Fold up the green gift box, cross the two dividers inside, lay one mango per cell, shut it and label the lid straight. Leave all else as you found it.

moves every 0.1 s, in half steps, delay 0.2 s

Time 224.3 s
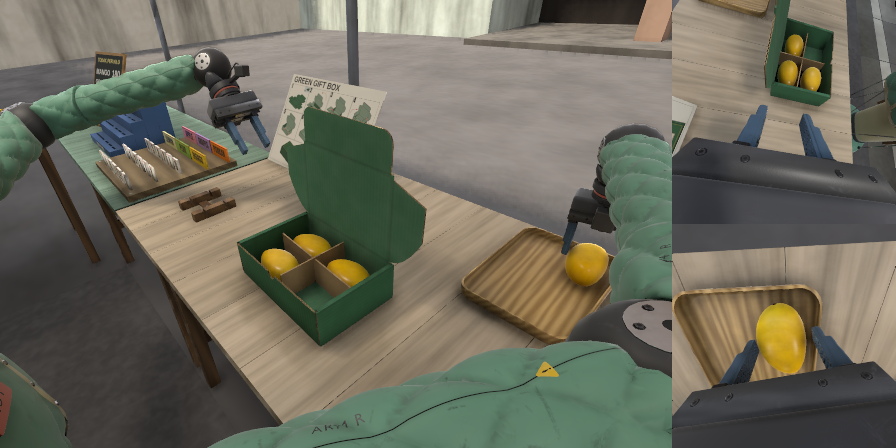C533 R616620396500600500579500438075e550560288 L451577454546571446424500435046e302565480

R499498496502500500493
hold
R499498496500500500493
hold
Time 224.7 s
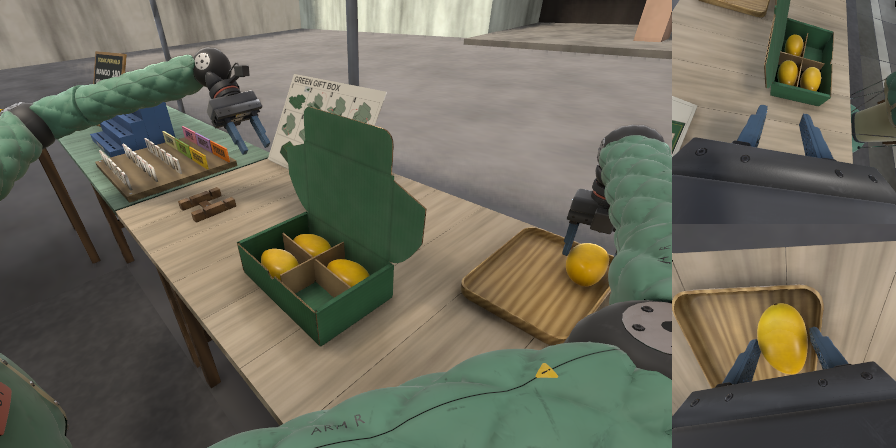C533 R616620396500600500579500438068e550560287 L451577454546571446424500435046e302565480

R498498498500500500493
hold
R500492498
R500482498500500500493
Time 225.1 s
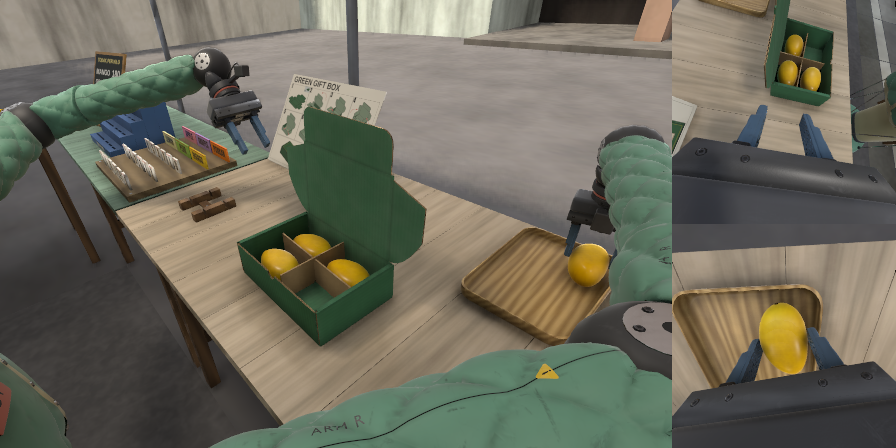C533 R616620396500600500579500438063e550560287 L451577454546571446424500435046e302565480

R493456496500494500500e494488521
R483422492501484504500e492472517
R464404485501478506500e494466499
R442416476501476506500e500472480
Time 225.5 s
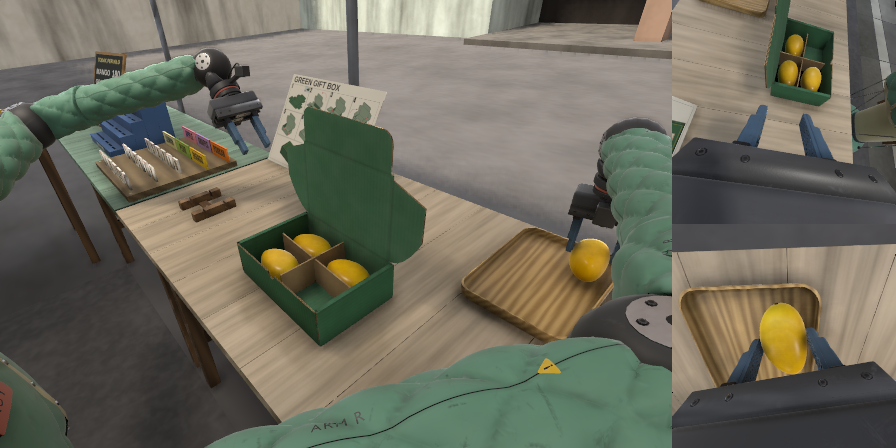C533 R615615396499600500581500441061e549558287 L451578454546571446424500435046e302565480

R422444462500476508500e505482456
R415472448500476508500e510498441
R410486439500476508500e509504426
R407492434498474508500e507506428
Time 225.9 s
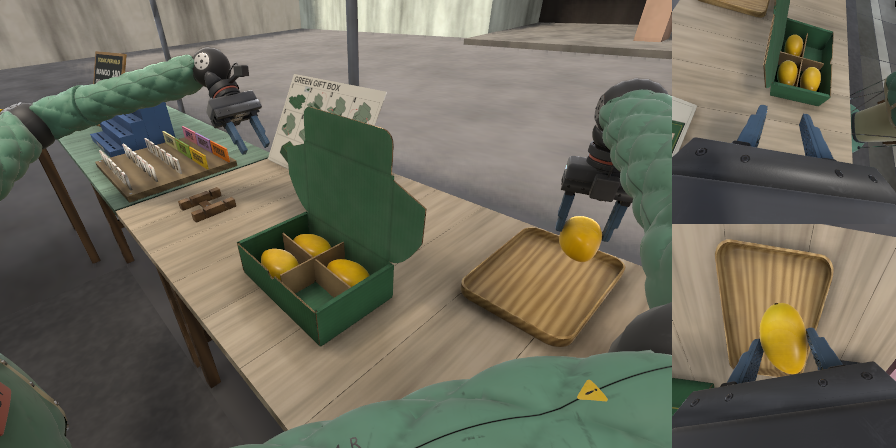C533 R600600389494600500590505458061e550550273 L451577454546571446424500435046e302565480

R407494434498474510500e503508433
R407494436498476510500e502510439
R407494434500476508500e502510441
R409494434500476508500e500510443
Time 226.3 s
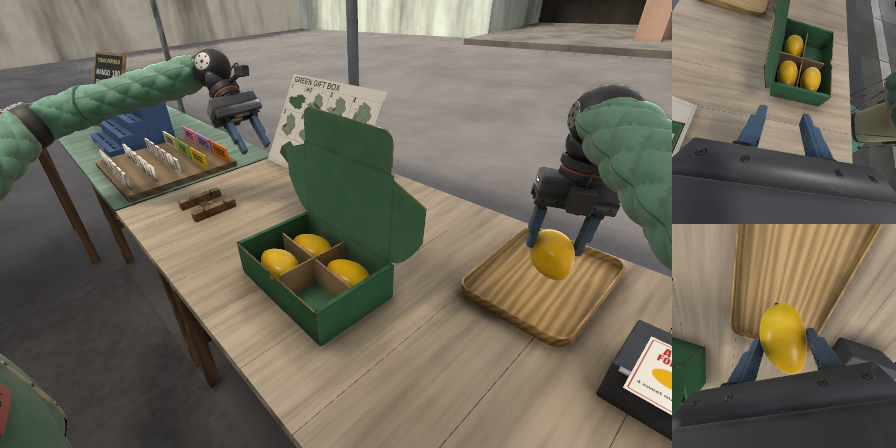C533 R581600376490599497596509475061e551550255 L451577454546571446424500435046e302565480

R408492432500476508500e498510442
R407492434498476510500e496510448
R405494434498474510500e496512450
R405494436498474508500e495512454
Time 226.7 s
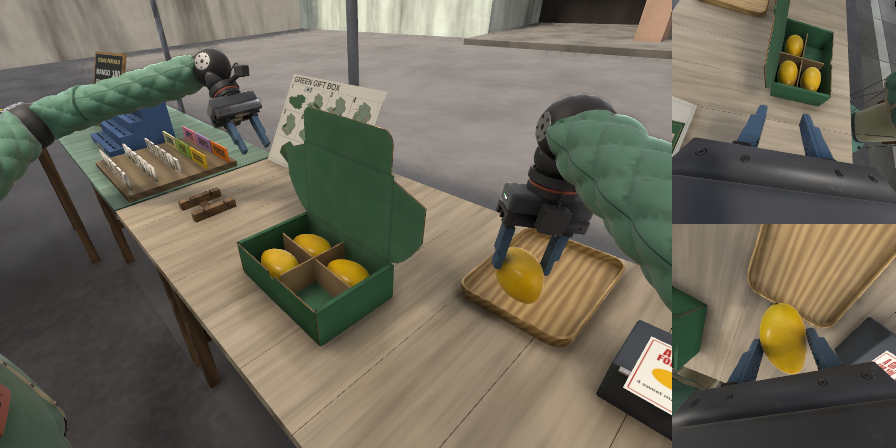C533 R564599365486599496599514490061e550551244 L451577454546571446424500435046e302565480

R401494443500474508500e495512462
R399494457500476508500e497506477
R396496468498476508500e500506492
R391496482498476508500e502502509
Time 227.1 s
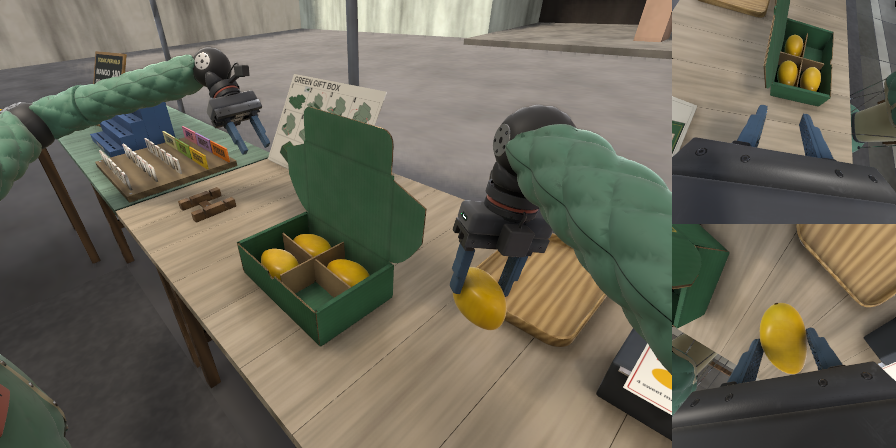C533 R544598353482598493598519508061e549552231 L451577454546571446424500435046e302565480

R391498492500476510500e504500519
R390496498500476508500e506500530
R392498507500476508500e507496544
R401498525498476508500e511494568
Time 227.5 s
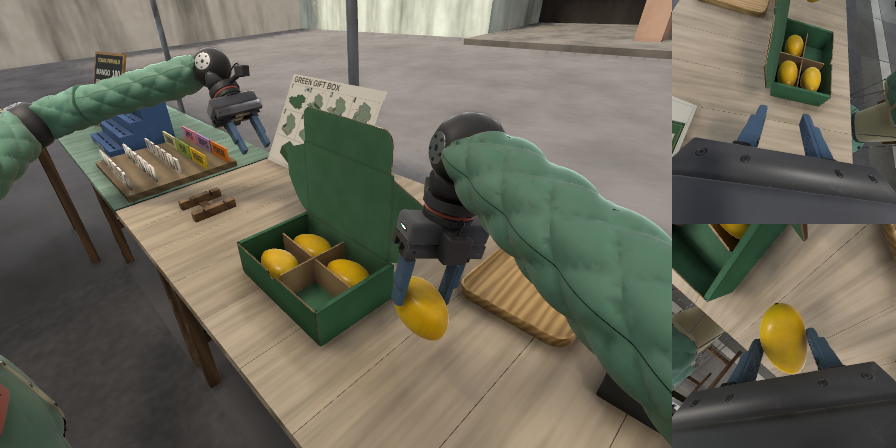C533 R519598350478597488593524527061e549552231 L451577454546571446424500435046e302565480

R409498545498474508500e512492590
R421498565500476508500e510494608
R425498576500476508500e506492620
R429498577500476508500e504500619
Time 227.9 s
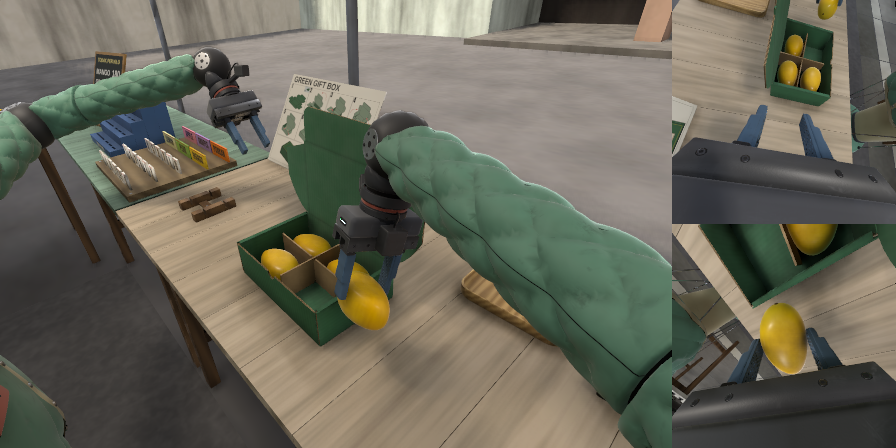C533 R500598359476596484585529543061e550549247 L451577454546571446424500435046e302565480

R427508575500476508500e500508620
R426522571501476506500e496514618
R442524551501482504500e493514593
R470512525
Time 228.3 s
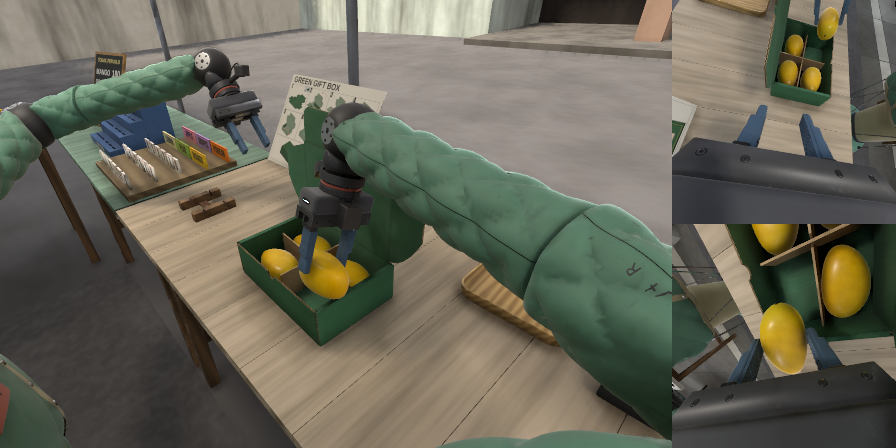C533 R487600373474594479577533555061e551549265 L451577454546571446424500435046e302565480

R496500501502498502500
hold
hold
hold
